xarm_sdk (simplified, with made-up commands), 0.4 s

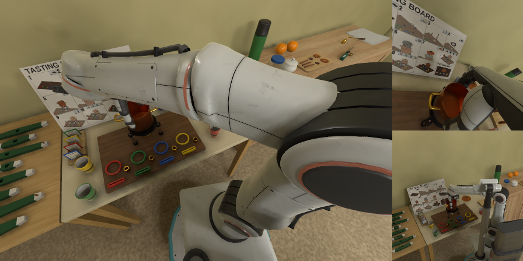R 449 303 165, 0 1 -100, 97 -25 0, 96, tips 22 4 177, 33 122 178, 9 121 178, -14 61 79, -31 60 72. Base. Camera 12 145 614, 57 -10 -82, -17 -99 0
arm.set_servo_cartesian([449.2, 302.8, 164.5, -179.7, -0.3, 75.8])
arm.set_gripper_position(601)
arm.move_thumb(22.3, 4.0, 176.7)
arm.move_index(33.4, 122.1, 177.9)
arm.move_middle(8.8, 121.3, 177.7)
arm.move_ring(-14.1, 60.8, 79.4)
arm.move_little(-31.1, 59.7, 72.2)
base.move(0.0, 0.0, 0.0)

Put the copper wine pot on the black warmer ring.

arm.set_servo_cartesian([450.5, 300.3, 154.7, -179.3, -0.1, 76.7])
arm.set_gripper_position(510)
arm.move_thumb(24.3, 34.0, 175.7)
arm.move_index(32.6, 106.2, 177.1)
arm.move_middle(8.8, 108.3, 175.8)
arm.move_ring(-14.2, 61.1, 78.9)
arm.move_little(-30.5, 59.6, 72.3)
base.move(0.0, -0.2, 0.0)
